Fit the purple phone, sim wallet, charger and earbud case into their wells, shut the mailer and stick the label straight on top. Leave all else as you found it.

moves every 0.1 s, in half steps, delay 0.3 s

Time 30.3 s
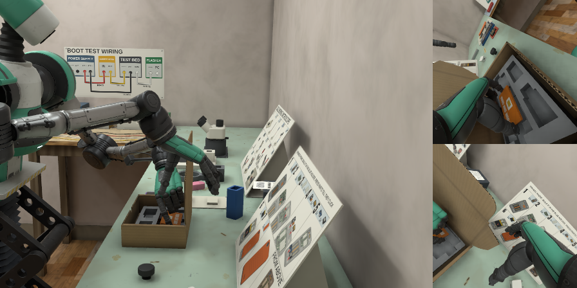C512 R487584494500600501597500526096t515488623i521606624m504606625r487607622l472604602e408540422 L473620540529596503501497600057t515503625i515407625m506455563r490458556l478458551e405594619

Lt500501500i500498500r500501500
Lt500502500i500498500
Lt500502500i500498500
Lt500505499i500493499m500501503r500501502l500501502
Li501491499m500501507r500501506l500501503
Li501494499m500502507r500501505l501503504
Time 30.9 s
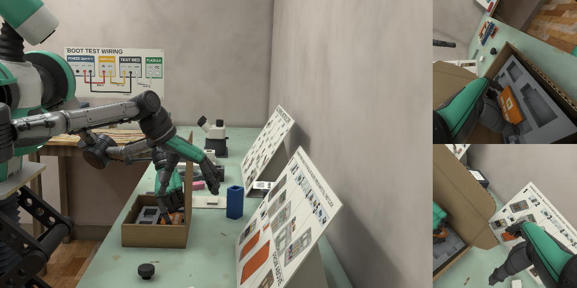C512 R487584494500600501597500526096t515488623i521606624m504606625r487607622l472604602e408540422 L473621540529596503501497600061t515506625i515405625m506455563r490459556l478458551e405594619

Lm500500506l501502505
Lm500500504r500500502l500500503
Lm500500503r500500502l500500503
Lm500500502r500500502
Lr500500502
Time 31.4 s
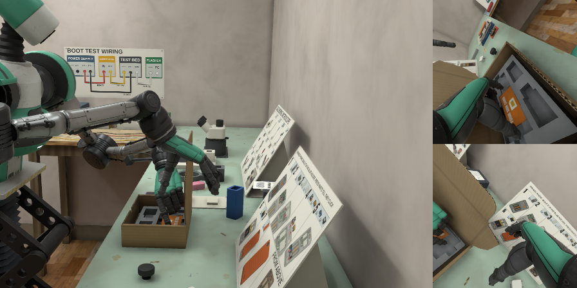C512 R487584494500600501597500526096t515488623i521606624m504606625r487607622l472604602e408540422 L473621540529596503501496600069t515510624i515396624m506457571r490460561l479461555e405594619

Lr500500502l501500501
Lr500500502l501500501
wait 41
L497460501t500496501i500505501
L494424504t500492502i500510502
L485414520t500496501i500503501
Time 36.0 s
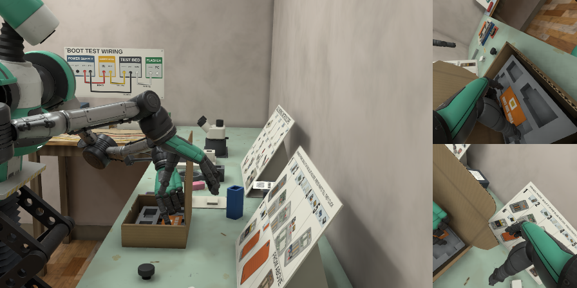C512 R487584494500600501597500526096t515488623i521606624m504606625r487607622l472604602e408540422 L473621540529596503501496600069t515511624i515396624m506457574r490460566l479461559e405594619

L476432542499500502500
L473456567498500504500
L475478587499500508500
L480494598498500510500
L483500600499500513500e457486555
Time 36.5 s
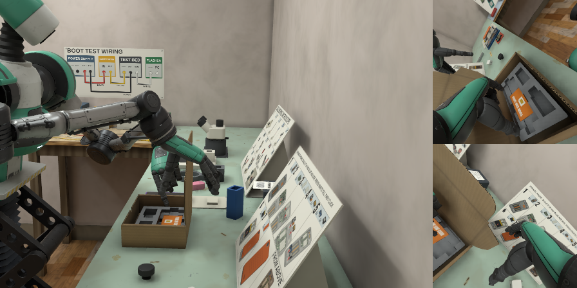C512 R487584494500600501597500526096t515488623i521606624m504606625r487607622l472604602e408540422 L469604546529596502501497600062t515505625i515401626m506457574r490460566l479461559e407591622

L488504599498500514500e460484548
L491504601499500517500e466480544
L496506601500500520500
L499506600500500520500
L505514596500500524500
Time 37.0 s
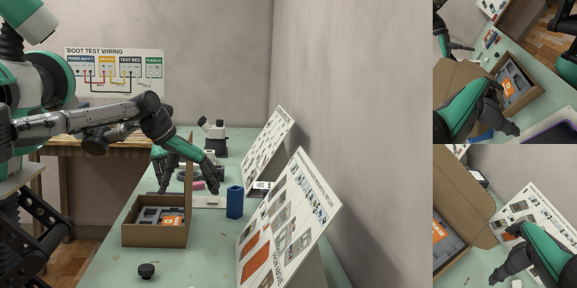C512 R487584494500600501597500526096t515488623i521606624m504606625r487607622l472604602e408540422 L465603571520598501501499600062t515506625i515400625m506457574r490460566l479461559e397588637

L509522585500500526500
L508518551499500517500
hold
L499500502502500501500
hold
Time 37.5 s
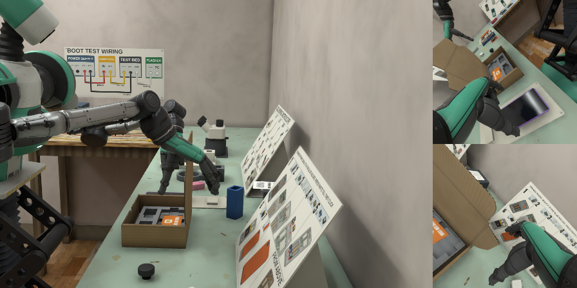C512 R487584494500600501597500526096t515488623i521606624m504606625r487607622l472604602e408539422 L465606595501600500502500600062t515506625i515400625m506457574r490460566l479461559e394582645

hold
hold
hold
L500526496
L498552490
L496560489500498500500
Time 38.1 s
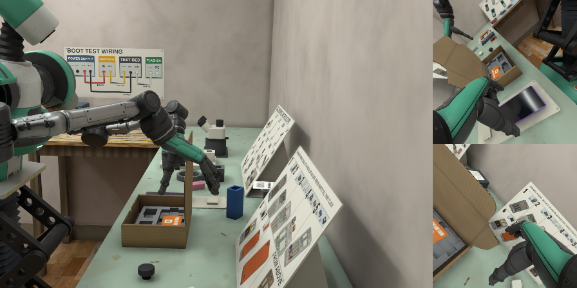C512 R487584494500600501597500526096t515488623i521606624m504606625r487607622l472604602e408539422 L465606595500600500502500600062t515506625i515400625m506457574r490460566l479461559e394581645

L498552495
L498546499
L498540499
L498524499
L500508500
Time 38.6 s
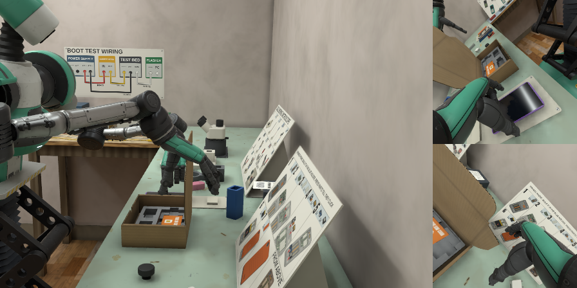C512 R487584494500600501597500526096t515488623i521606624m504606625r487607622l472604602e408539422 L465619594500600500501500600062t515506625i515400625m506457574r490460566l479461559e392584644

hold
L500500500
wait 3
Lt500497500i500505500
hold
Li500504500
Lt500497500i500504500
Li500504500
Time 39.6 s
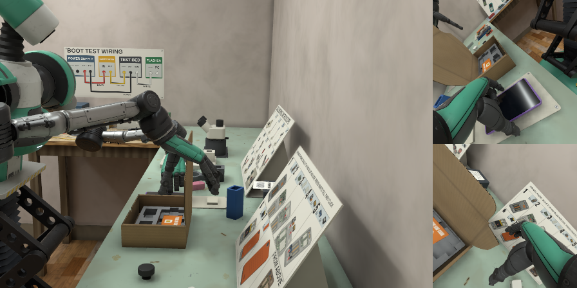C512 R487584494500600501597500526096t515488623i521606624m504606625r487607622l472604602e408539422 L465623594500600500501500600059t515504625i515404626m506457574r490460566l479461559e390586643

Lt500497500i500504500
Li500504500
Lt500498500i500504500
Lt500498500i500504500
Li500498500
Lt499498500
hold
